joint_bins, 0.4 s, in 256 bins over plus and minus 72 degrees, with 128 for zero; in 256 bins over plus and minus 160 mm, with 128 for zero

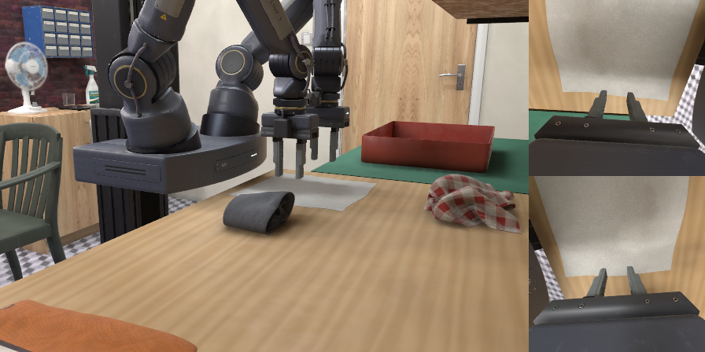R joints -12 37 13 125 -47 37 -23, 338 -83 62, 0 0 -100, 100 -2 0, 36. L joints 8 37 30 126 -58 44 -22, 342 117 62, 0 0 -100, -100 2 0, 36. Torso joints 515. Base. Camera 739 -1002 281, -44 87 -22, 89 45 0

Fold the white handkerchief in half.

127 135 121 128 120 120 133 84 126 136 121 127 118 123 134 84 128 128 128 128
